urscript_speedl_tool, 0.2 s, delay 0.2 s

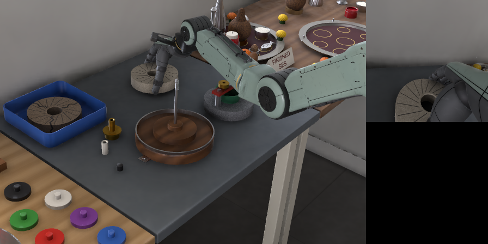R -53 828 1509, -35 94 -1, -16 -5 99, 115, tips 20 -16 146, 29 135 145, 5 132 148, -17 128 144. Base. Camera 854, 2 55 84, 100 -4 0

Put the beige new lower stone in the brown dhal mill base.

speedl(in_tool([0.027, 0.005, -0.072, 0.00, 0.00, 0.00]), a=5)
rq_move(0)
set_thumb([-0.002, -0.005, 0.000])
set_index([0.000, -0.005, 0.000])
set_middle([0.000, 0.000, 0.000])
set_ring([0.000, 0.000, 0.000])
set_base([0.000, 0.000, 0.00])
